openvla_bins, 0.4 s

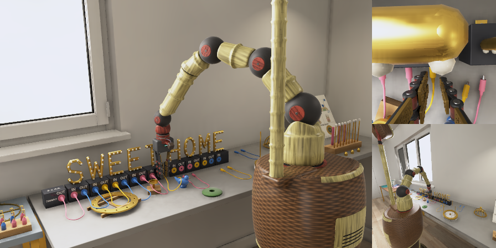R -107 240 1765, 1 96 27, 84 -15 52, 22. Base. Camera 671, -3 -97 -22

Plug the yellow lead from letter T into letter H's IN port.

130 118 124 128 129 128 43 128 128 128
